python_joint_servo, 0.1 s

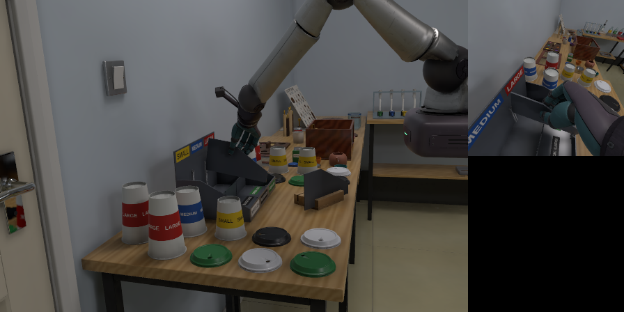R joints -32 56 -33 92 -38 29 151, 649 -48 149, 49 -4 -87, -6 -100 1, 0, tips 14 40 124, 21 53 124, 5 54 124, -12 66 122, -28 68 109. Torso joints 761. Base. Camera 229 1168 427, 31 -92 -22, -95 -31 -5
arm.servo_j([-0.556, 0.982, -0.579, 1.598, -0.657, 0.510, 2.627])
arm.gripper.move(0.000)
arm.move_thumb(0.014, 0.040, 0.124)
arm.move_index(0.021, 0.053, 0.124)
arm.move_middle(0.005, 0.054, 0.124)
arm.move_ring(-0.012, 0.066, 0.122)
arm.move_little(-0.028, 0.068, 0.109)
torso.move(0.761)
base.move(0.000, 0.000, 0.000)

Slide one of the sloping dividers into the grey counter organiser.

arm.servo_j([-0.558, 0.999, -0.581, 1.594, -0.655, 0.501, 2.637])
arm.move_thumb(0.014, 0.052, 0.120)
arm.move_index(0.020, 0.046, 0.122)
arm.move_middle(0.005, 0.048, 0.122)
arm.move_little(-0.027, 0.068, 0.109)
